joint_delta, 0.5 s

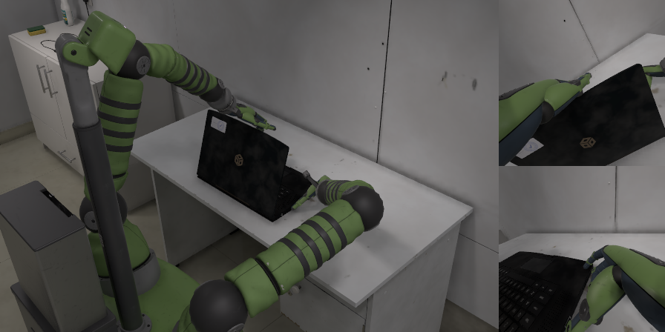R joints 6 72 33 82 33 -8 -43, 735 152 27, -7 67 -74, 98 18 7, 85, tips 16 -28 141, 15 111 144, 6 33 81. L joints -52 26 -68 115 43 17 -49, 617 310 225, 1 0 -100, -100 0 -1, 0, tips 73 -112 91, 22 -82 123, 5 -84 129. Torso joints 402. Camera -406 -913 1158, 54 64 -54, 74 -67 -5

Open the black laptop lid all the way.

R463493440483545535516499t500501500i491500499m500500500 L205515177612407624569500t500499500i500511493m500500500
